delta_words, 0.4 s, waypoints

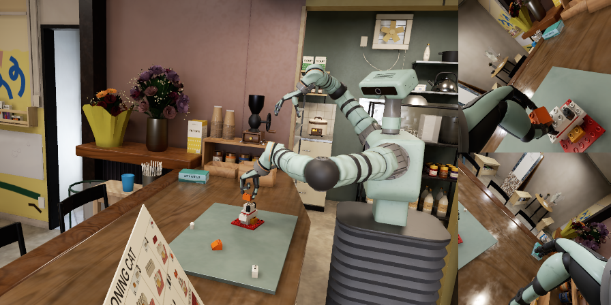R 264 106 1496, 0 100 0, -95 0 30, 81, tips 13 -10 103, 18 89 104, 3 90 105. L 96 397 1219, 1 100 0, 86 -1 -51, 15, tips 13 -20 104, 13 -57 105, 5 -37 53. Base. Camera 526, 1 19 98, 100 -6 0

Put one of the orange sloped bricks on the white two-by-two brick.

R right 1 up 1 near 1 L down 12 tipaway 0 close 15t504467486i505532485m500500500 B500500500
